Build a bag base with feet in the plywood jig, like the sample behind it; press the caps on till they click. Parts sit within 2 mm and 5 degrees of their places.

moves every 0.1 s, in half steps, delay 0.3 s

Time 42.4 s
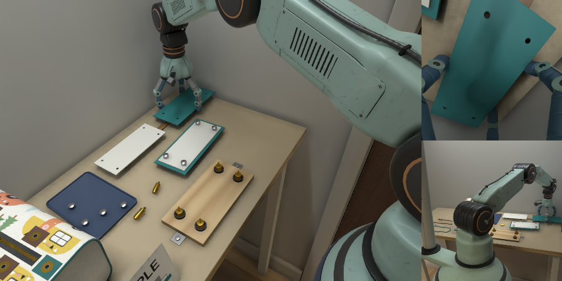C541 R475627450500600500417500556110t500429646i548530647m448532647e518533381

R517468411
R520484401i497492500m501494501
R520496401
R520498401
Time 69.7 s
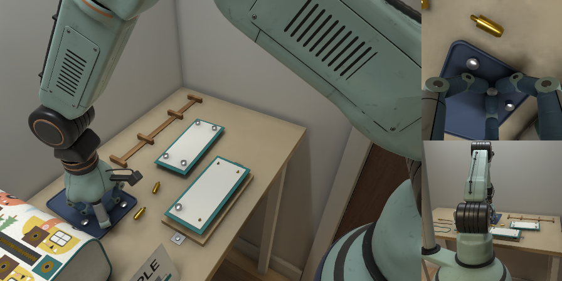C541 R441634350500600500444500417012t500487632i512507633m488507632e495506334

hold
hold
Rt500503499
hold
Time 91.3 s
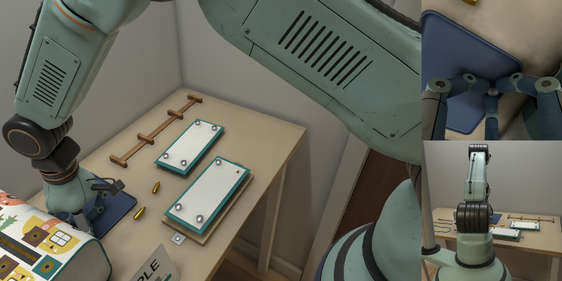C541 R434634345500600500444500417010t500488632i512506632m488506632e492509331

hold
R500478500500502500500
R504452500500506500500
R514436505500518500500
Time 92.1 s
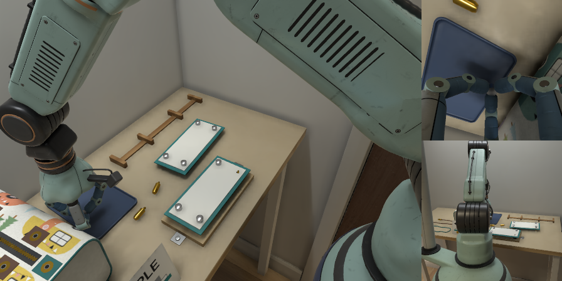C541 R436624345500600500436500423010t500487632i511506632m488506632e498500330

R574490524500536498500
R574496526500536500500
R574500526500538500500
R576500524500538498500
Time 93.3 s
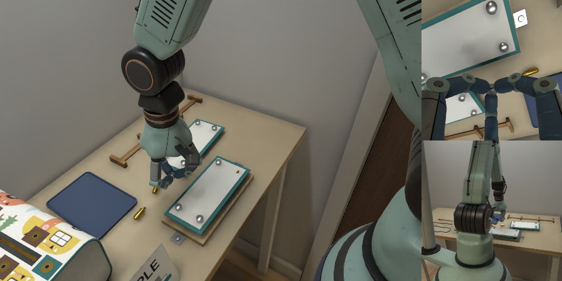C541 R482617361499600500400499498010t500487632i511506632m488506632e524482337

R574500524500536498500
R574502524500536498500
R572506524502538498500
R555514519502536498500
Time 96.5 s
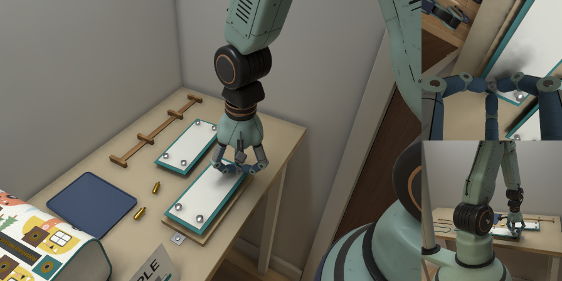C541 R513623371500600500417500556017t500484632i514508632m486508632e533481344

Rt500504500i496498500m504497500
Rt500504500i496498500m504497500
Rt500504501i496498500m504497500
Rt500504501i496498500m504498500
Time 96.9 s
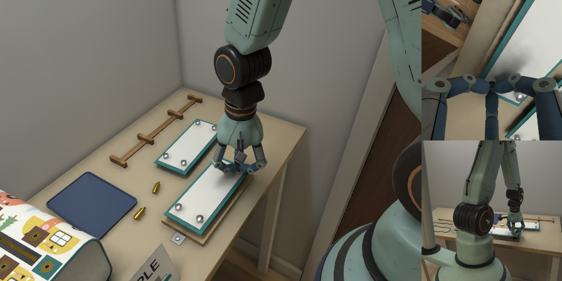C541 R513623371500600500417500556007t500489632i510506632m490506632e533481344

Rt500502500i498499500
Rt500502498i496498497m504498497
R500510500t500503498i496497497m504497497
R500520500t500503498
R500526500
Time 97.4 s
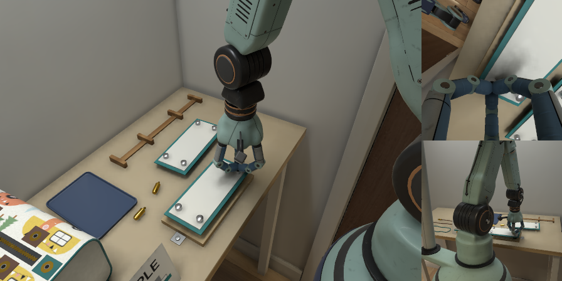C541 R513623371500600500417500556000t500493633i507504633m493504634e533481344

R500530500t500509495i489493492m511494492
R500530500t500514491i482489485m518490485
Rt500517489i479487481m522488481
Ri480488484m520488484
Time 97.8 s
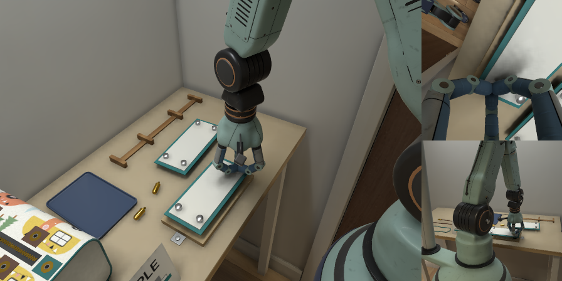C541 R513625371499600500417499556000t500492631i507504631m493504631e532482346

hold
R500520500t500514491i481488484
R500504500t500505500i490493495m511494495
R500482500t500483512i512506510m489506510
R500454500t500467514i529517514m471517514
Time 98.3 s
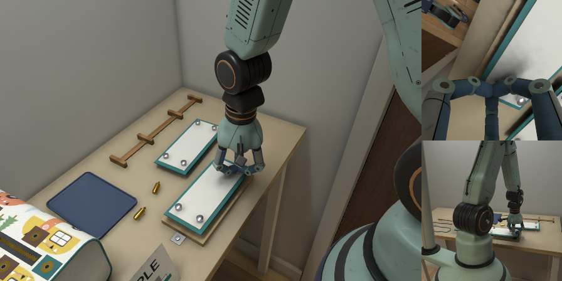C541 R513625371499600500417499556000t500494630i506504631m494503630e532482346

R502432498t500466512i530518512m470518512
R506424496t500479504i522513506m478513506
R510428493
R515430489t500498500
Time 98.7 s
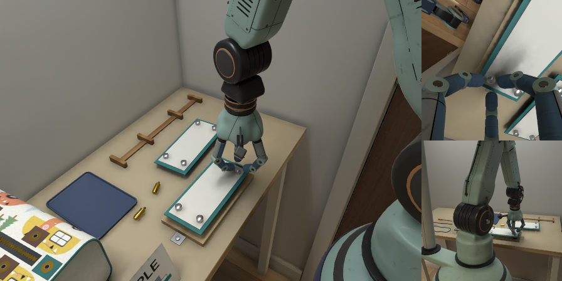C541 R513614371500600500417499556057t500463645i531518645m469518645e538477339

R523432485
R531436480t500498500
R533442478
R529454480
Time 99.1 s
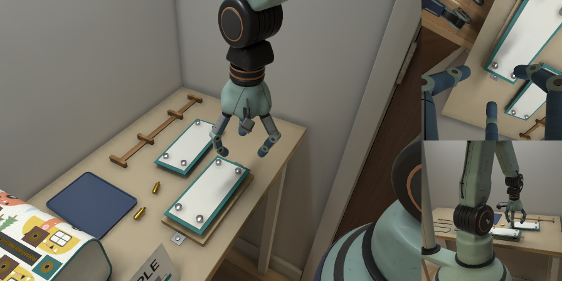C541 R517599368499600500417499556069t500459645i537522645m463521645e549469326

R525466484
R514482491
hold
hold
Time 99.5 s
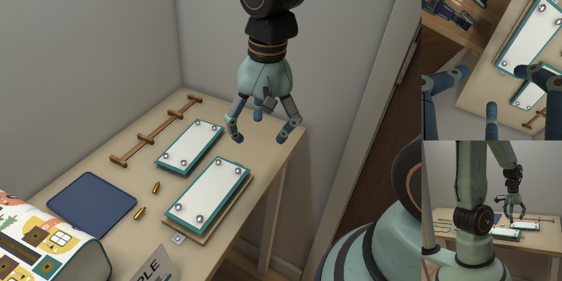C541 R523590365499600500417499556070t500457645i537522645m463521645e558466314

hold
hold
hold
hold
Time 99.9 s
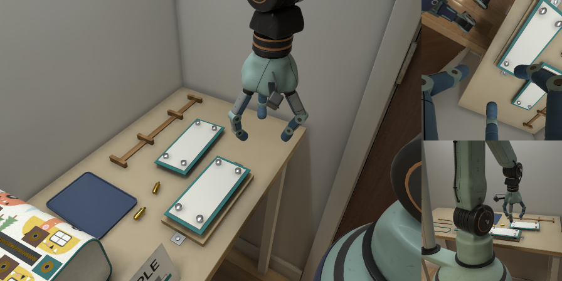C541 R523590364500600500417500556070t500457645i537522645m463521645e559466314

hold
hold
hold
hold
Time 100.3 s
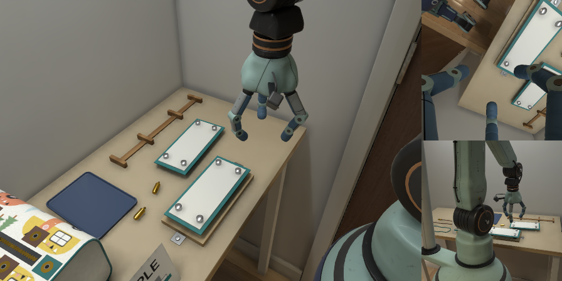C541 R523590364500600500417500556070t500457645i537522645m463521645e559466314

hold
hold
hold
hold
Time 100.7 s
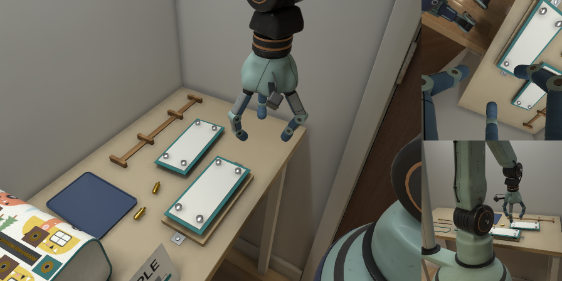C541 R523590364500600500417500556070t500457645i537522645m463521645e559466314

done
